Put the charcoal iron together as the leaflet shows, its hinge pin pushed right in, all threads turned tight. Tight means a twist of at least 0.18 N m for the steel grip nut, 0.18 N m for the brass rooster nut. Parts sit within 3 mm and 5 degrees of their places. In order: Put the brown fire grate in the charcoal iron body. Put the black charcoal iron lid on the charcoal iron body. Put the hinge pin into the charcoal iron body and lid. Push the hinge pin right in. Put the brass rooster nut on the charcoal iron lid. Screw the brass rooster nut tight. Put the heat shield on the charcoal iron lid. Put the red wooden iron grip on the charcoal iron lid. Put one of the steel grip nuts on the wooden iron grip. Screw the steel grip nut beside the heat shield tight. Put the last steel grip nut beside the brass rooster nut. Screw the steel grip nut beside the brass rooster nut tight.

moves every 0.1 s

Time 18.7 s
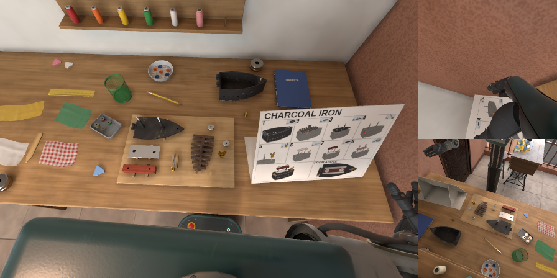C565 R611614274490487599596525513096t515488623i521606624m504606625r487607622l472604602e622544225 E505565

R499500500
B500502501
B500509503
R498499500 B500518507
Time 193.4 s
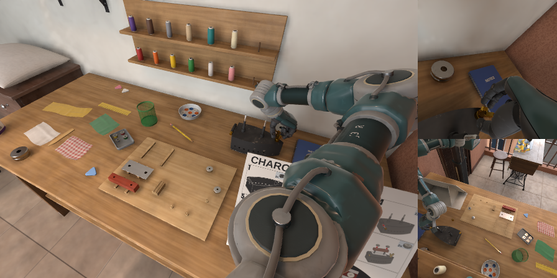C545 R566637394498600500600502508025t515527625i524567626m506567625r490540563l478540558e576552325 E440545

R499494499r500500502l501500501
R499489499r500500502
R500485499l500499501
R499484499e503502497
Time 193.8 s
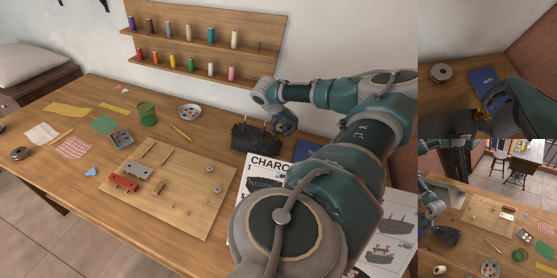C545 R565634394498600500600502508025t515527624i524567626m506567625r490540566l479540559e577552324 E440545

R499485499
R499487499
R500492499
hold
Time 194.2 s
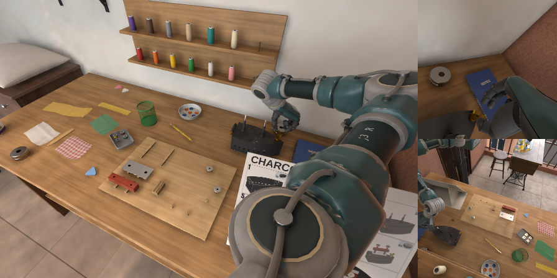C545 R565628394498600500600502509025t515527624i524567626m506567625r490540566l478539560e578551322 E440545

hold
R499499499
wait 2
R500499498
R501499498
R503499498e498496502
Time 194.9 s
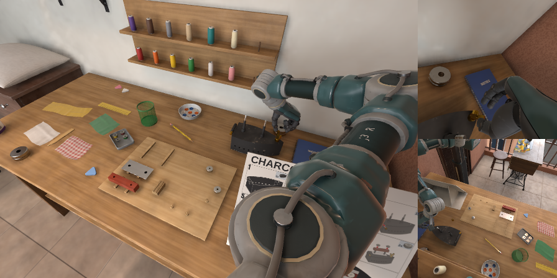C545 R566628394498600500600502508025t515527624i524567626m506567625r490540566l478539560e579551322 E440545

R504499498e496492504
R505499497e496488503
R505498497500501500500e495488504
R505498497e494485504
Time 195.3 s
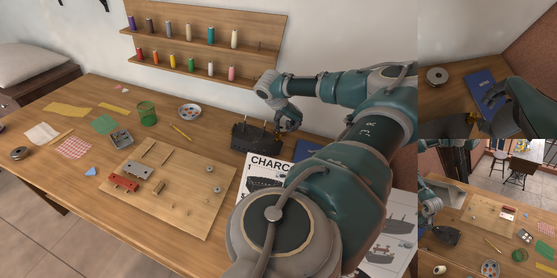C545 R568628393498600500600502508025t515527624i524567626m506567625r490540566l478539560e578547322 E440545

R505497498e493484504
R505497498500500499500e491482505
R504496498e489481506
Re488482507
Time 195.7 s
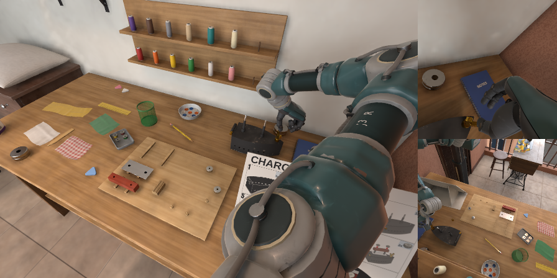C545 R570627393499600500600501508025t515527624i524567626m506567625r490540566l478539560e575539323 E440545

R500497499e487483507
Re486485508
R498498500e484484508
R496499500501500500500e483487510
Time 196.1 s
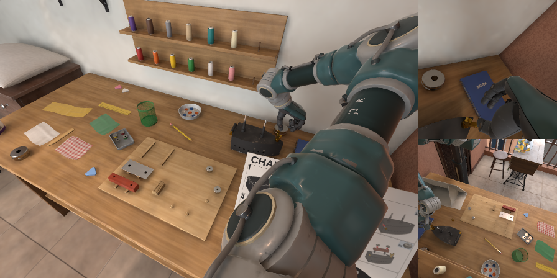C545 R570626393499600500600501508025t515527624i524567626m506567625r490540566l478539560e570532326 E440545

R495500500e483489510
R495501500e484491509
R495502500e484493509
R494502499500499500500e485495509
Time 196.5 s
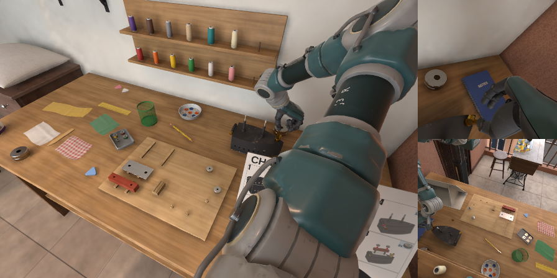C545 R568627394499600501600501508025t515527624i524567626m506567625r490540566l478539560e563526329 E440545

R494502499e487497508
R495502499e489498507
R496502499e491500506
R498501499e493501505
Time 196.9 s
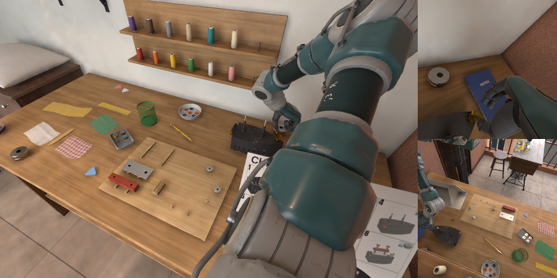C545 R566628394499600501600501509025t515527624i524567626m506567625r490540566l478539560e559524331 E440545

R498500499
hold
hold
R500500498
hold
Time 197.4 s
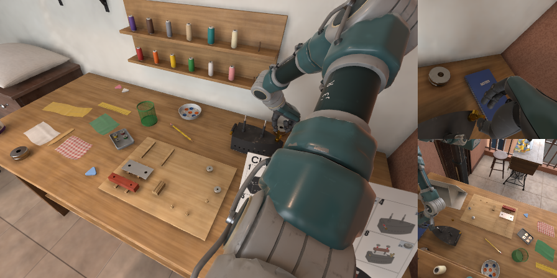C545 R565628394499600501600501509025t515527624i524567626m506567625r490540566l478539560e558524331 E440545

R500500498499495500500
R500499499500476500500
R501499499500456500500
R500499499500445500500
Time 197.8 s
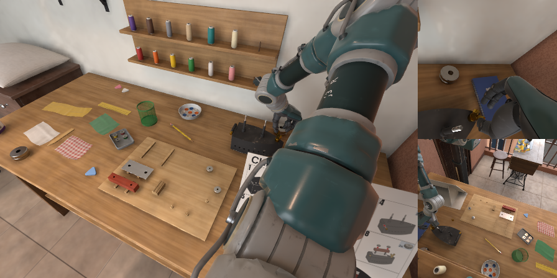C545 R565628394499600501596500529025t515527624i524567626m506567625r490540566l478539560e558519328 E440545

R500499499500443500500
R499499499501443501500
R498500499500443501500
R498500498500442501500
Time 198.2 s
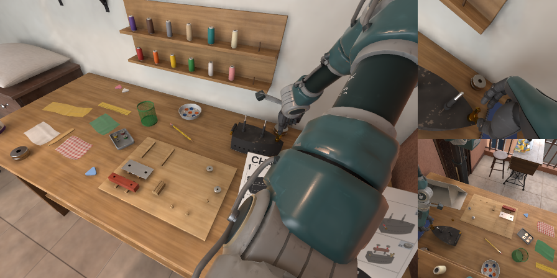C545 R565628395500600500538500593025t515527624i524567626m506567625r490540566l478539560e563514321 E440545

R499500498500442500500
R500500498501443500500
R500500499501443500500
R499500500500442500500
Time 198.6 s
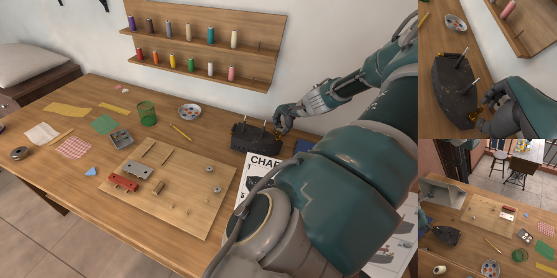C545 R565628394500600501460499592025t515527624i524567626m506567625r490540566l478539560e575522315 E440545

R499500500500442500500
R498500500500443500500
R499499500500443500500
R499499500500443500500
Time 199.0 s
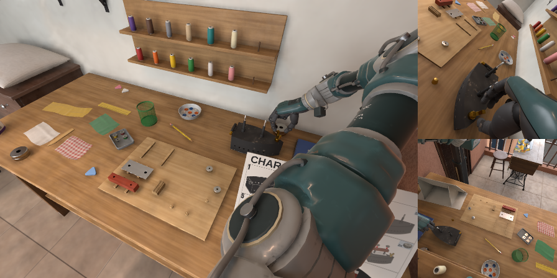C545 R565628394500600502406499535025t515527624i524567626m506567625r490540566l478539560e575535322 E440545

R498501500500448500500
R495505500499468500500
R494509499499487500500
R496513498
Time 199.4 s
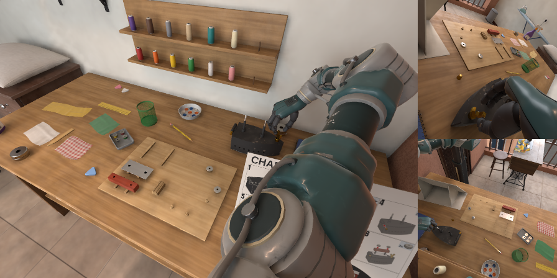C545 R565630394499600501401499486025t515527624i524567626m506567625r490540566l478539560e569546330 E440545

R498515498
R499514499
R499509499
R499504499
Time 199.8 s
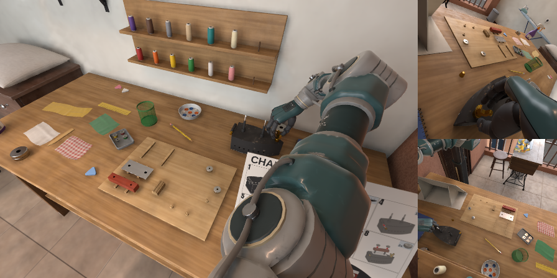C545 R565636394499600501401499486025t515527624i524567626m506567625r490540566l478539560e567549333 E440545

hold
hold
R499499497i500498500m501499500
R500500495500501500500t500505500i500494500m501495500
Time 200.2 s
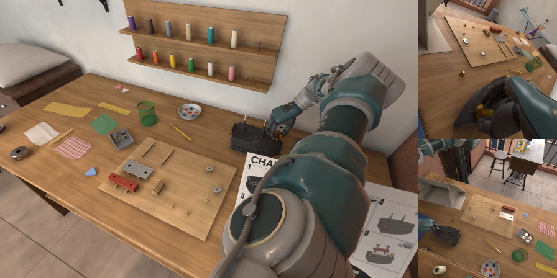C545 R564636394499600501401499486025t515527624i524567626m506567625r490540566l478539560e567549333 E440545

R501500493500502500500
Ri500494500m500494500
R500499496t500504500i500494500m500494500
Rt500504500i500494500m500494500
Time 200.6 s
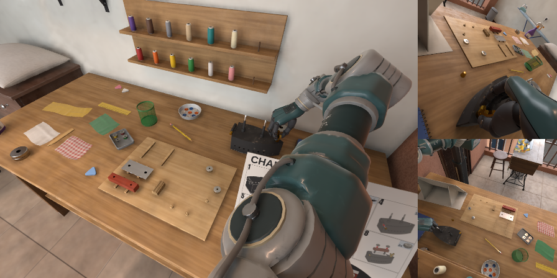C545 R565637393499600501401499488011t515533624i524558626m507559626r490540566l478539560e568548332 E440545

Rt500504500i500493500m500494500
Rt500504500i500496499
Rt500504500i500499499m500500499
Rt501507498i499493498m499495498
Rt502522491i496485495m499487494r500500498l501501498
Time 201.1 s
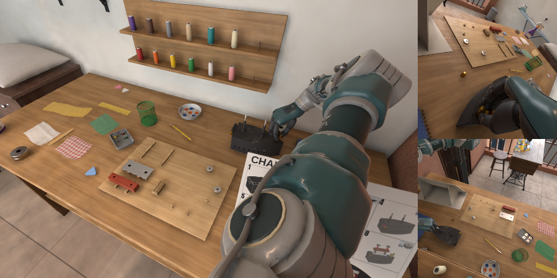C545 R565637393499600501401499488005t515537625i525556626m507557626r490540566l478539560e568548332 E440545

Rt505535481i494477490m498480489r500500497
R499499498500503499500t506538478i494476488m498479487l501501497
R499499498500519499500t506539477i494476488m497478487r500500497
R499499498501536500500r500500497l500500498
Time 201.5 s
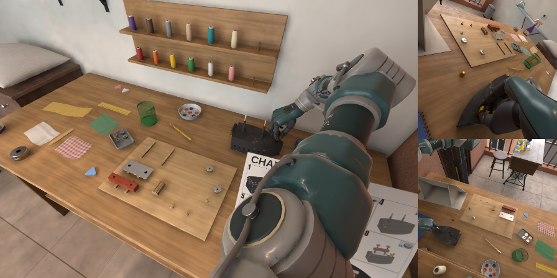C545 R565637393500600501400500497001t515538624i524554626m506555625r490540563l479540557e569546330 E440545

R499499498501545500500r500500497l500500498e521475475
R499499498500547500500r500500497l500500498
R499498498500548500500
R499498498500549500500r500501497l500501498
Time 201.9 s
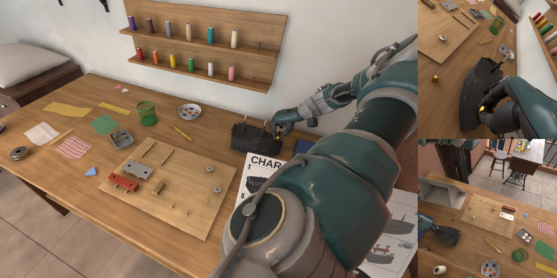C545 R564637393499600501418499557001t514538624i525554626m507555626r490540559l479540554e576535320 E440545

R499498498500548500500
R499498498500548500500
R500498498500548500500t507538478r500501499l500501498
R500498497500548500500
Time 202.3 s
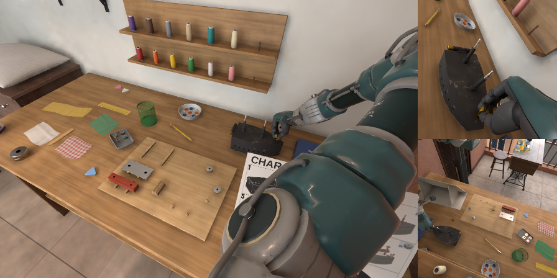C545 R564637393499600501463499593001t514538624i525554626m507555626r490541557l478541553e577527315 E440545

R500498497500548500500
R500498497500548500500r499501499
R501498497500548500500
R501498497499548500500e486505519
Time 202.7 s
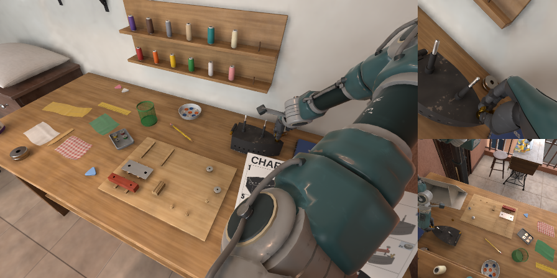C545 R564637393499600501536499593001t514538624i525553626m507556626r490542556l478542551e575526317 E440545

R501498497499545500500
R501498497499543499500
R501497497499541500500t509539478m497476485
R501497497499541500500
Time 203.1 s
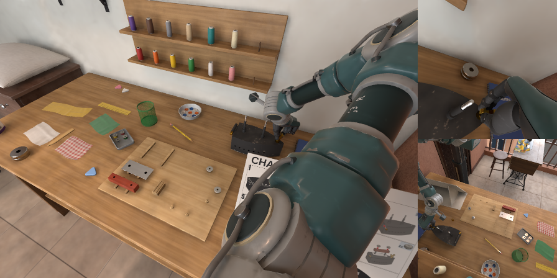C545 R565637393499600501582500557001t511538624i524551625m507557627r490542556l478542551e571530324 E440545

R501497497500541500500t511539477i494481490m497474484
R501497497500538500500
R500497497499525500500t514540476i495485492
R500497498499511500500t516541476i496487493
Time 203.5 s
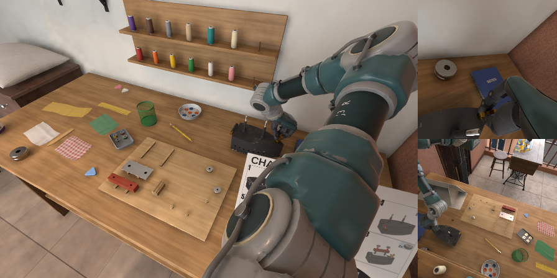C545 R565637393499600501599501512000t507537623i523546623m507557627r490542556l478542551e568537329 E440545

Rt518541476i496489494m497473483
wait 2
Rt511523492i499494498m498485493
Rt499500500i499500500m500499500
Rt500499500i500501500m500501500
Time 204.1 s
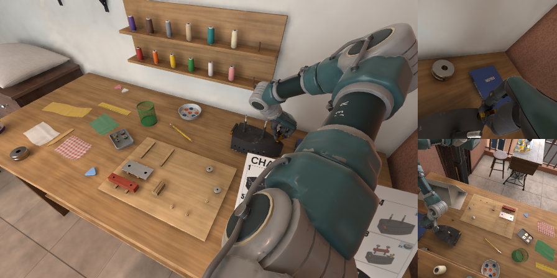C545 R565637393499600501599501511001t507536624i522547624m507558627r490542556l478542551e567538329 E440545

Rt500499499i500502499m500501499
Rt501499499i500502499m500501499
Rt501498500i500502500m500501499
Rt504493501i501513501m499506499r500500503l501498502
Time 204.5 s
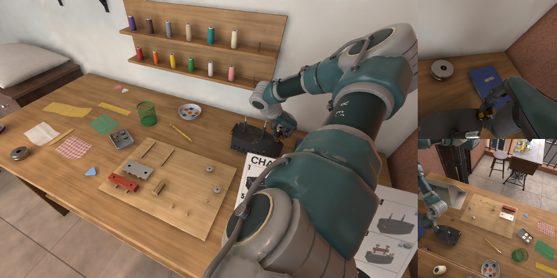C545 R565637393499600500599501510007t507534623i522550624m508561627r490542556l478542551e568538330 E440545

Rt506491501i501516501m499509498r500499504l501498503
Rt506494501i501514501r501497504l501498506
Rt504498500m499502499r500499505
Rt503500500
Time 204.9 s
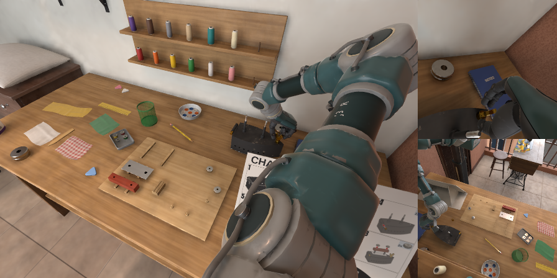C545 R565637394499600500599501510026t513526624i523566625m506569625r490540561l479539556e568538330 E440545

Rm500498500r500500504l500500502
Rt501500500r500500502l500500502
Rr500500502
R500497499500496500500
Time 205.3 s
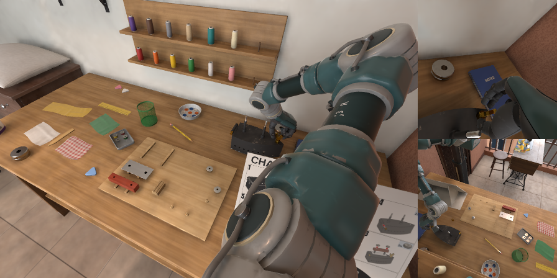C545 R565637394499600500599501510026t515526624i523566625m506567625r490540565l479539559e568538330 E440545

R500492499500489500500r500500501l500500501
R500487498500483500500
R499484498501480500500
R499482498501480500500
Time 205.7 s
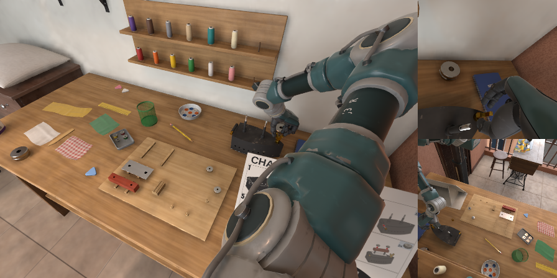C545 R565634393499600500596501526026t515526624i523566625m506567625r490540566l478539560e570532326 E440545

R500481499500480500500
R500484499500484500500
hold
hold
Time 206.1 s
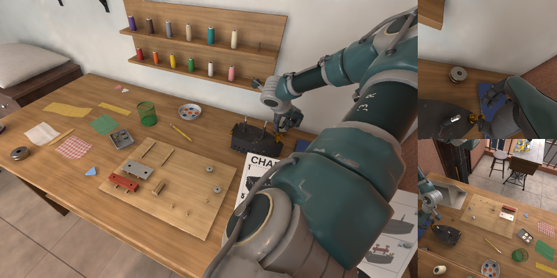C545 R565627394499600501587500550026t515526624i523566625m506567625r490540566l478539560e572526321 E440545

hold
hold
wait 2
R500499499
R500499500
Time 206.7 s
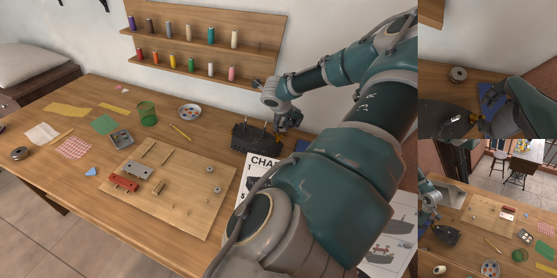C545 R565627394499600501587500549026t515526624i523566625m506567625r490540566l478539560e572526321 E440545

hold
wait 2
Rt500499501i501502501
Rt500491502i501512503m500506502r500500503l501499501
Rt500478502i499525502m499519503r499501525l502497513
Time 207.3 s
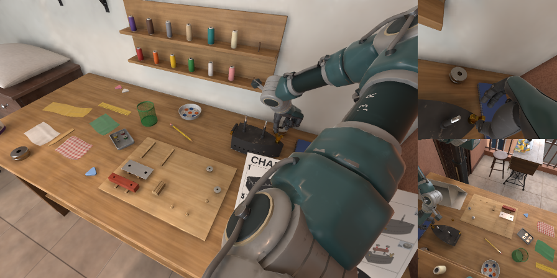C545 R565627394499600501587500549036t515521626i524574627m506571626r490540568l479539561e572526321 E440545

Rt500468499i497530499m498530501r497526551l499509538
Rt501471497i497526497m498531499r497553551l493540546
Ri498516497m498521498r498561529l491566527
Rt500492498m499510498r500536507
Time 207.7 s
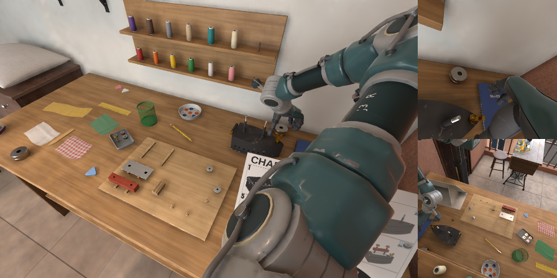C545 R565627394499600501587500549096t515490624i521605624m504605626r487594624l472587609e572526321 E440545

Rr501518498l499526495
Rr500509498l501506497
R500494499t500509501i500495501m500495500r500498499l501493504
R500485499t500511501i500489501m500489500r500490499l500495503
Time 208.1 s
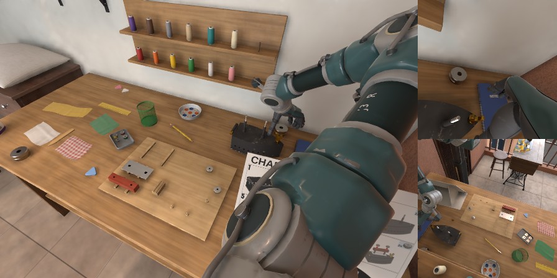C545 R565626394499600501587500549094t515493624i521600626m504603625r488601622l472598606e572526321 E440545

R499475499t500512501i500490500m500488500r500489500l500493503
R499467499t500512500i500494499m500488500r500489500l500493503
R499466499t500505500i500493499m500489500r500495500l501495502
R499471499t500505500i500496500m500495500r500495500l500497501
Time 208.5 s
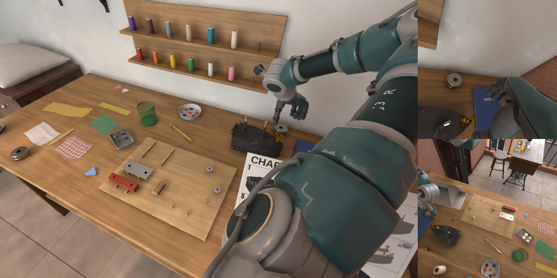C545 R565615394499600501587500549070t515505624i521591626m504589625r488589622l472590609e573521316 E440545

R499481499t500503500i500496500m500496500r500497500
R500491499t500504500i501500500m500499500r500497500
Rt500512500i500495500m500496500
Rt500501500i501500500m500499500
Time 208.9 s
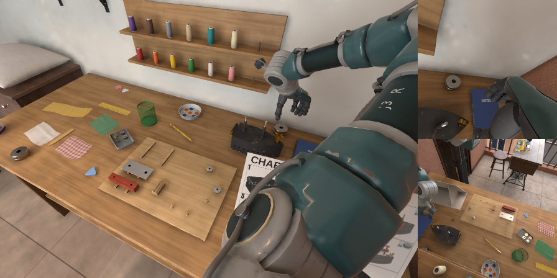C545 R565610394499600501587500549061t515510624i521587626m504586625r488586622l472588610e574519314 E440545

Rt500510500i500494500m500497500
R499499499t500495500i500500499m500501500e503507501
Ri499500500e509514499
Ri500502500e514522498
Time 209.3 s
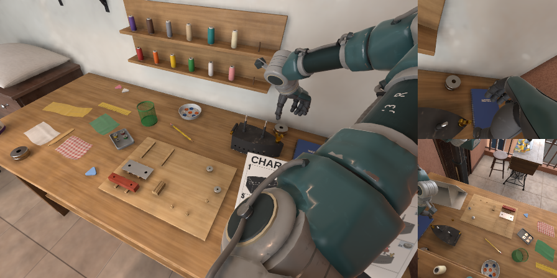C545 R565610394499600501587500549060t515510625i521585625m504585625r488586622l472588610e576521314 E440545

Re515524497
Re515527497
Re513527498
Re512528498
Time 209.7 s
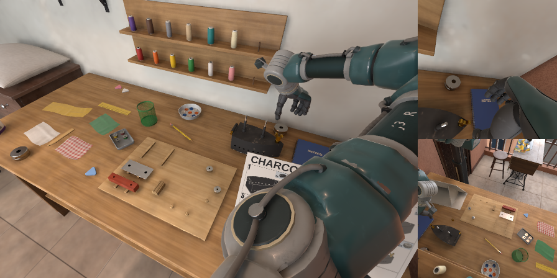C545 R565610394499600501587501549062t515509625i521585625m504585625r488586622l472588610e582531312 E440545

R498499500e510527499
Re509527499
R499499500500500500500e507527500
Re507527498
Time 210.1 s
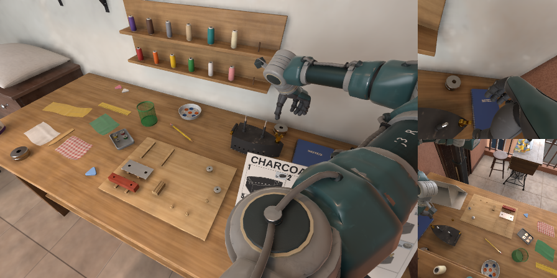C545 R565610394499600501587501549062t515508625i521585625m504585625r488586622l472588610e586541311 E440545

Re505529500
Re504528500
Re502527501
Re502527500
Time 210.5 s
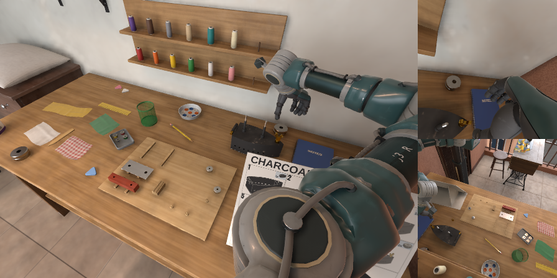C545 R565610394499600500587501549062t515508625i521585625m504585625r488586622l472588610e588552310 E440545

R499499499
R499499499
hold
hold
R490499500504499499500
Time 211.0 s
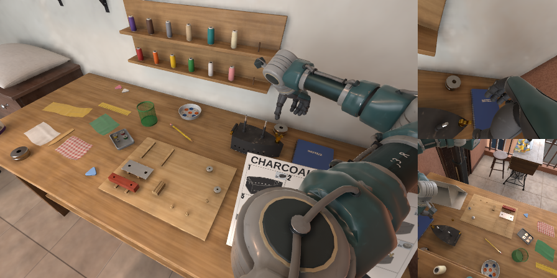C545 R565610394499600500587501549062t515508625i521585625m504585625r488586622l472588610e588557310 E440545

R480499501509498498500
R471500501513496497500
R466500502515496496500
R461500502517495496500
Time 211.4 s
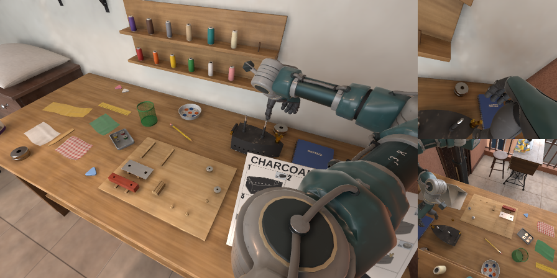C545 R555610395502599516585489552062t515508625i521585625m504585625r488586622l472588610e587556311 E440545

R457501502519495496500
R454501502519494497500
R451501501519494498500
R449501500519494499500
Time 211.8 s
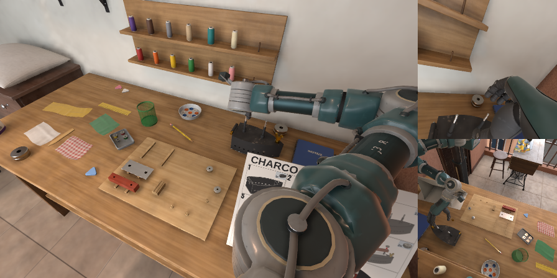C545 R538610397505591541580472553062t515508625i521585625m504585625r488586622l472588610e582556318 E440545

R446501498518493500500
R445501497516492501500
R444501496512492502500
R443500495507492503500
